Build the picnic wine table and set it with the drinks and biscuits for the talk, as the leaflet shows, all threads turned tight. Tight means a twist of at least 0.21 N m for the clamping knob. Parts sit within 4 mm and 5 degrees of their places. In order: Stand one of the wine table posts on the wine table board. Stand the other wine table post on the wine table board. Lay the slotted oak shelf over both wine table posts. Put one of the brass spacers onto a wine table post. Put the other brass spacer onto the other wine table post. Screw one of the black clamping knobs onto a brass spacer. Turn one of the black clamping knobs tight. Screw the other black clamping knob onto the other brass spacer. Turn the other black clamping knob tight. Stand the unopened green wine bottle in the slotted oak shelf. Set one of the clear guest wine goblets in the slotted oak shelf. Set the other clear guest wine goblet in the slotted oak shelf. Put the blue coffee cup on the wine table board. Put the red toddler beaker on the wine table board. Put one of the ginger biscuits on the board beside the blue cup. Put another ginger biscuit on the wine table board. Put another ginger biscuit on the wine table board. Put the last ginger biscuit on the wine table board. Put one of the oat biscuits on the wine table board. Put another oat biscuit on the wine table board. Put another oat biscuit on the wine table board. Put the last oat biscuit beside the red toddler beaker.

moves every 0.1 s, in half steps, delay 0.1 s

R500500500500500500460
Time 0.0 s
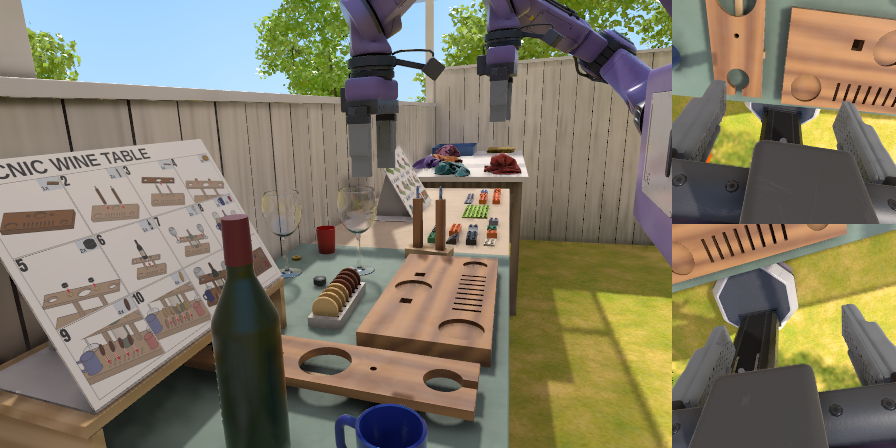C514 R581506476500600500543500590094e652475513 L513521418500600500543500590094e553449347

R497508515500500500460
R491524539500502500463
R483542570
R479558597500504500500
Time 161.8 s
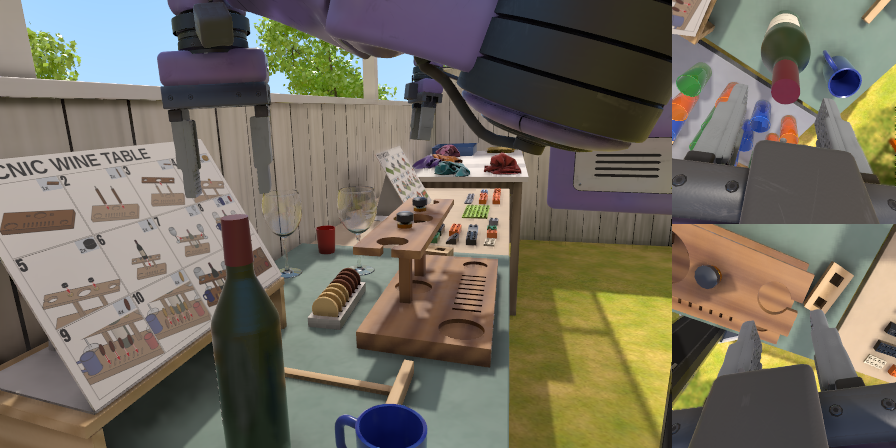C514 R549515520486599496479501598044e638458537 L471518361500600500600500508060e528493307

R559472555500458509500
R550476546499464507500
R532484530500476504500
R516492517
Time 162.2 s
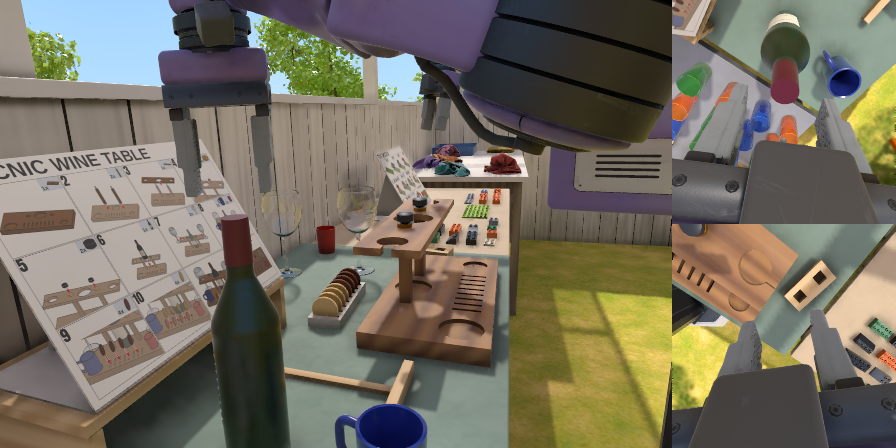C514 R559511529482598491456500590044e651469540 L472518361500600500600500508060e528493307

R506498506
hold
hold
hold
L502530499
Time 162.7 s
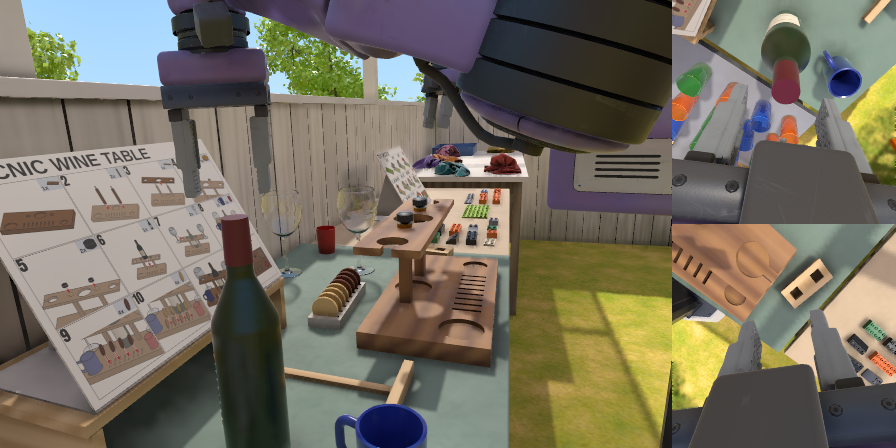C514 R560510530482598491453500588044e653471540 L471518361500600500600500508060e528493307

L504560498
L504590498
L502594499500500500500
L502584499
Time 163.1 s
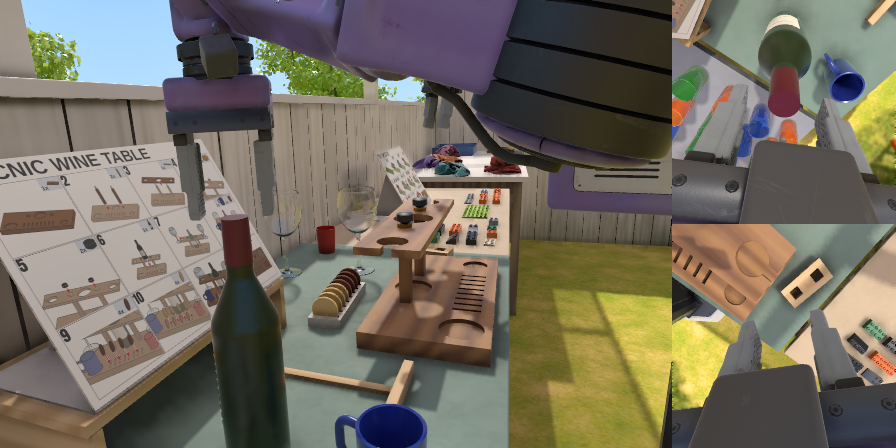C514 R560510530482598491453500588044e653471540 L472528361500600500600500508060e531497306

L500564500
L500538500
hold
hold
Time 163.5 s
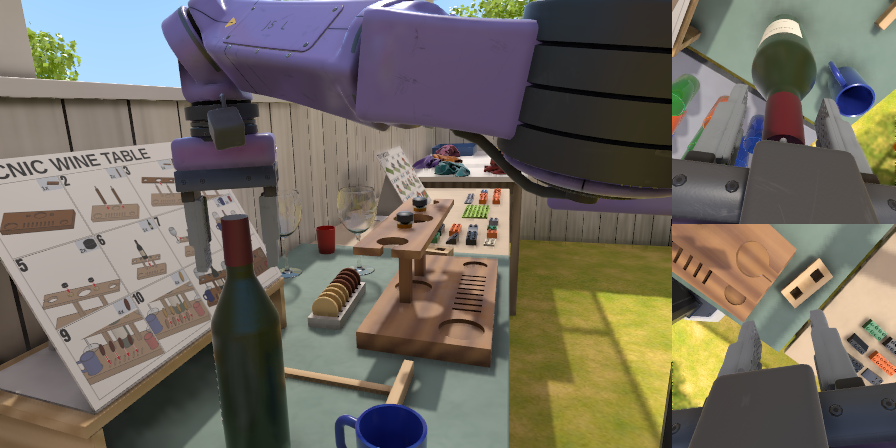C514 R560510530482598491453500588044e653471540 L472538361500600500600500508060e532499305

hold
hold
L500498500500500500460
L500498500500500500460
L500500500500500500460
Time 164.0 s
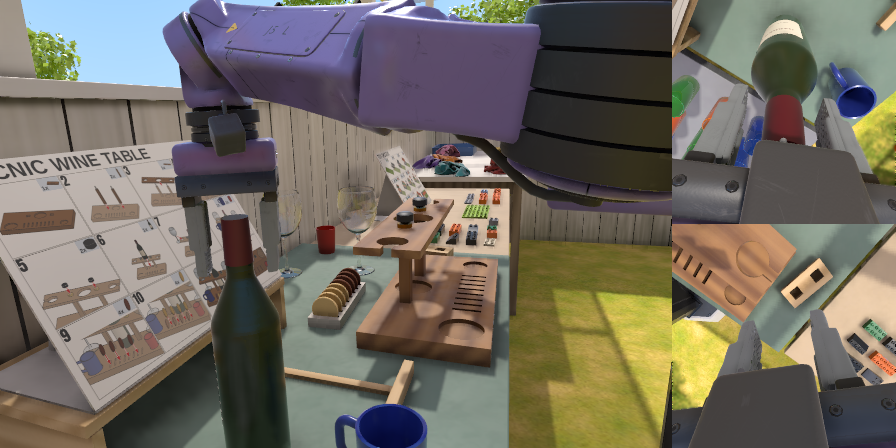C514 R560510530482598491453500588044e653471540 L472538361500600500600500508049e533499305

L500500500500500500490
L500500500500500500490
L500500500500500500490
L502490504500502500500
L504474512500506500500
L506458528500516500500
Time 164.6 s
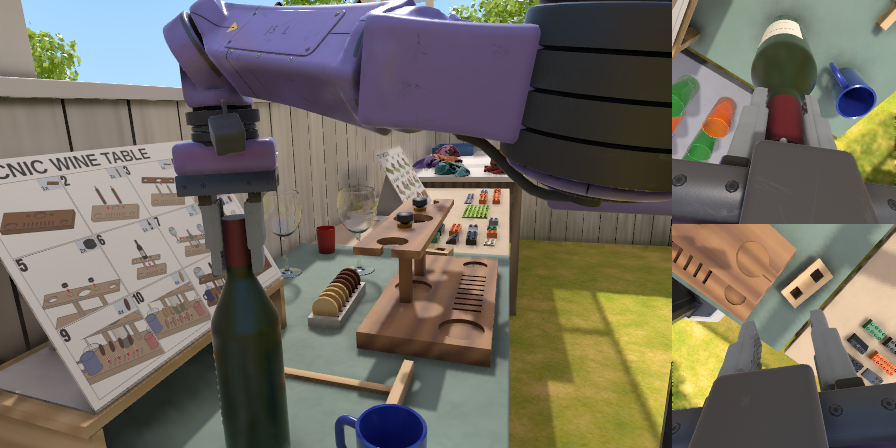C514 R560510530482598491453500588044e653471540 L472538361500600500600500507029e532499305

L510446549500528500500
L516436568499538503500
L518440581501544502500
L518444585501546502500
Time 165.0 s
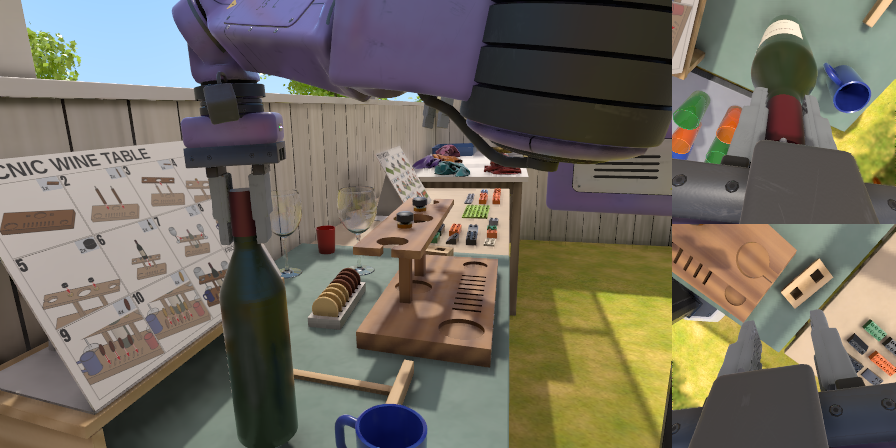C514 R560510530482598491453499588044e653471540 L474530371501600499599499488029e527492308

L518452585501546502500
L520456584501548502500
L520456584501548502500
L521456586501548502500
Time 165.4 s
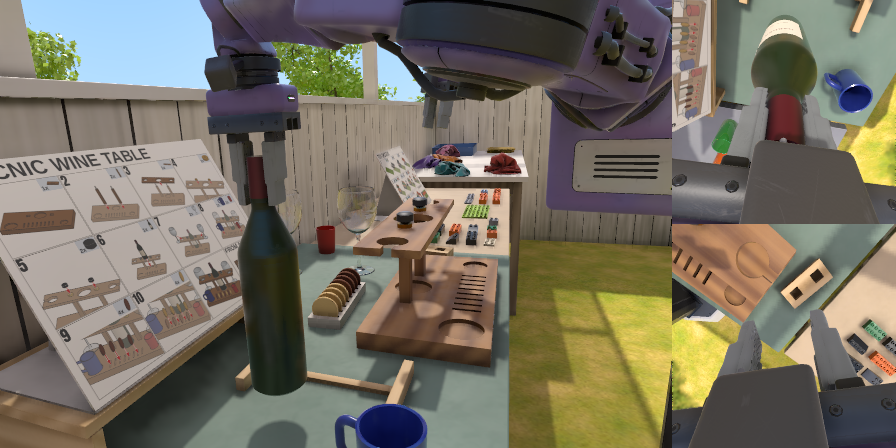C514 R560510530482598491453500588044e653471540 L476524383500600500593499464029e521485313

L522454588500548500500
L523452590500548500500
L521452591498548501500
L522450592499546503500e465454566
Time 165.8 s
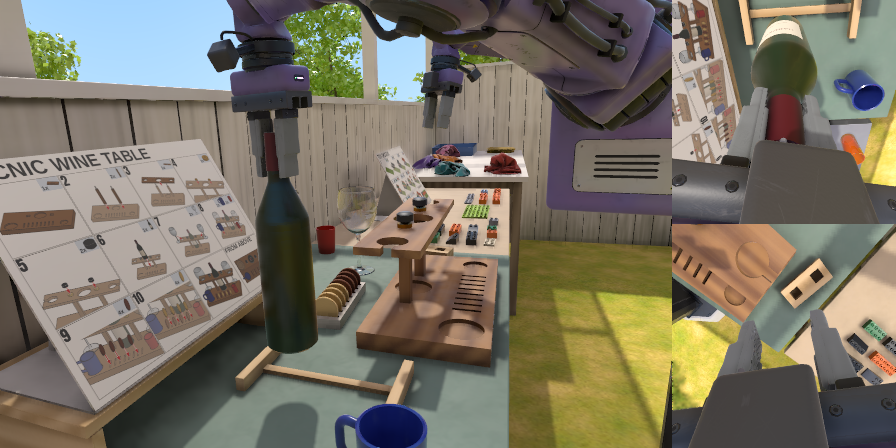C514 R560510530482598491453500588044e653471540 L480517400501600500578499437029e514473324

L523448594501546502500e466456573
L526448595501548502500
L525446598500548500500
L526444599500548500500
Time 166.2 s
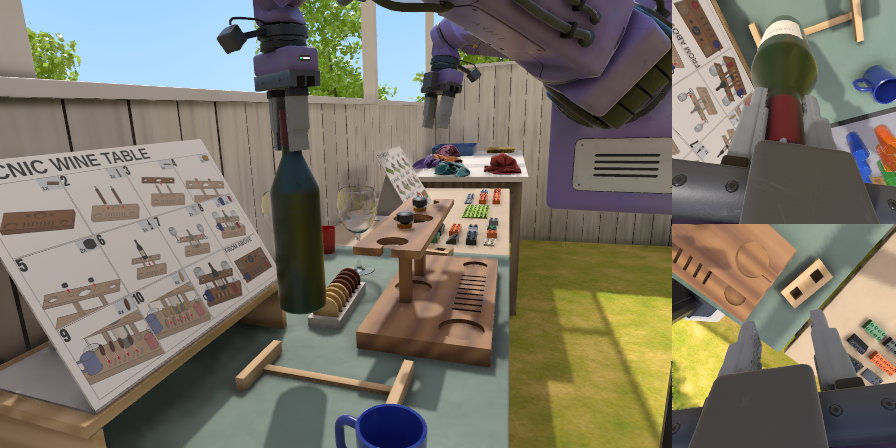C514 R560510530482598491453500588044e653471540 L484509416500600499557499418029e508466337

L527442601501546502500
L525442602501548502500
L528442603501548502500
L528440603500548500500e493474601
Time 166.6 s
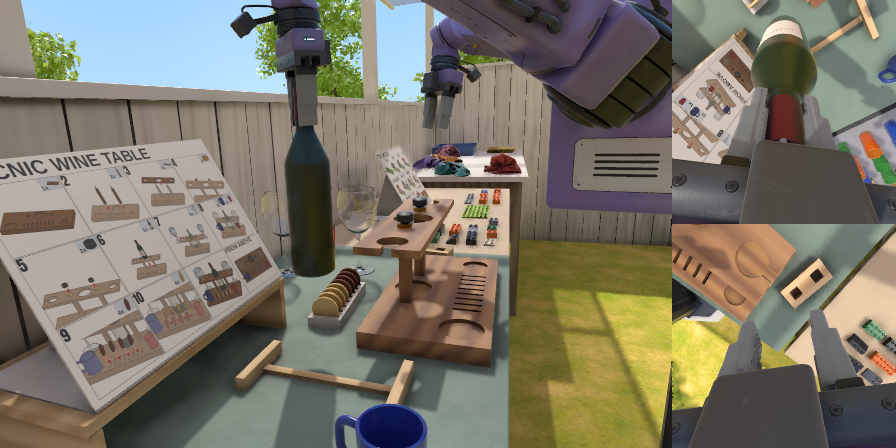C514 R560510530482598491453500588044e653471540 L488501433501600499532499405029e506458352

L531440604501546502500e497480601
L533442600501546502500e504482600
L537446598503548501500e511482596
L541450589501548502500e517482591
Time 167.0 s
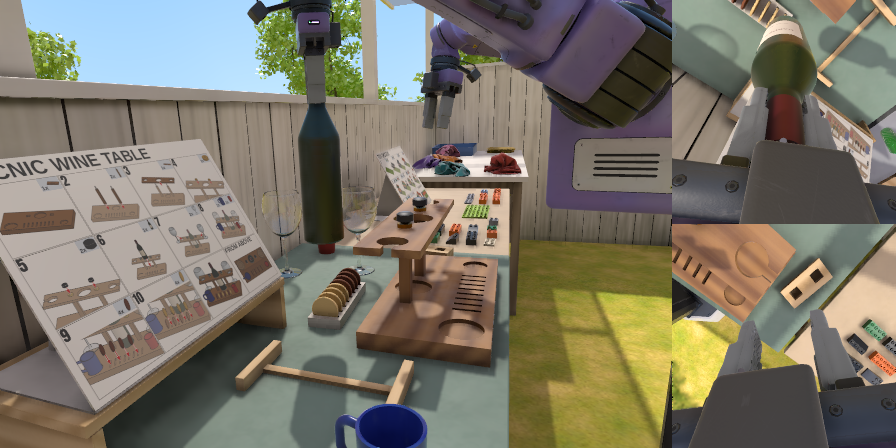C514 R560510530482598491453500588044e653471540 L493493451500600499505499400029e506455370

L544456583501548502500e518486585
L551460575501548502500e521490577
L556466566500548500500e522492567
L561472558500546500500
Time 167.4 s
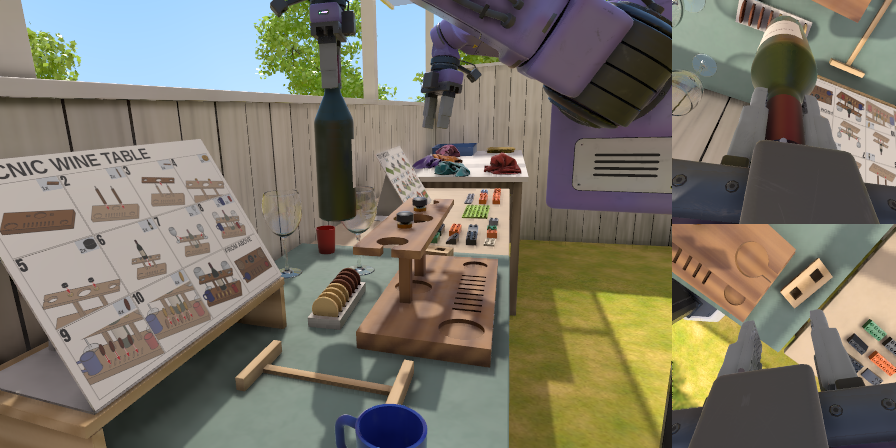C514 R560510530482598491453500588044e653471540 L499487463500600499480499402029e508454381

L567478548500546500500
L576484536500546500500
L583492524500548500500
L590500511500548500500
